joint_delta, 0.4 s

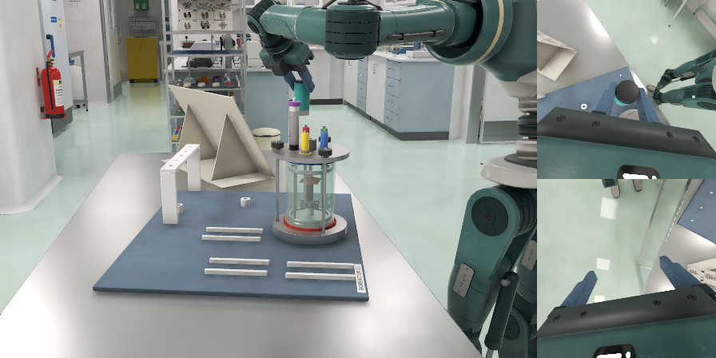R joints 117 30 -97 103 -65 92 -108, 407 -88 411, 0 0 -100, 0 100 0, 110. L joints 105 103 -101 109 -54 76 -67, 353 393 328, 24 -63 -74, -94 -35 -1, 36. Torso joints 500. Base. Camera -744 1142 474, 83 -49 -27, -51 -86 0

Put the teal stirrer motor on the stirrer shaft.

L502486523471541625385491 B500500500
